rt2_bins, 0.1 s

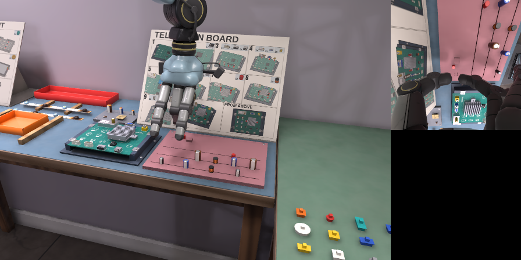R 685 -282 56, -6 0 -100, -99 10 6, 13, tips 0 -21 158, 30 124 157, 0 15 160, -30 125 157. Camera -27 -426 379, 89 14 -43, 16 -99 2

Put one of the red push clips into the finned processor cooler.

0 128 127 123 128 128 128 242 128 130 127 128 126 130 128 125 127 128 127 130
